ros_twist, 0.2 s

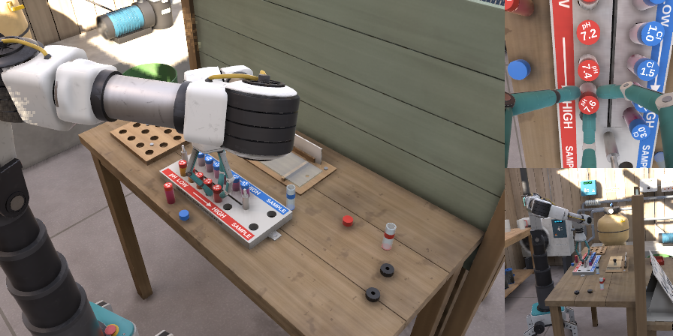R 325 -346 56, 2 -1 -100, 64 -76 2, 21, tips 0 -18 199, 15 8 200, -14 9 199. Base. Camera -363 -825 814, 68 37 -64, 45 -89 -4

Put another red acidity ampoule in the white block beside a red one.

twist: {linear: {x: -0.010, y: 0.026, z: 0.115}, angular: {x: 0.00, y: 0.00, z: 0.00}}
gripper: {position: 0.028}
thumb: {thumb_x: 0.000, thumb_y: -0.020, thumb_z: 0.000}
index: {index_x: 0.019, index_y: 0.010, index_z: 0.001}
middle: {middle_x: -0.022, middle_y: 0.011, middle_z: 0.001}
cmd_vel: {linear: {x: 0.000, y: 0.000}, angular: {z: 0.00}}
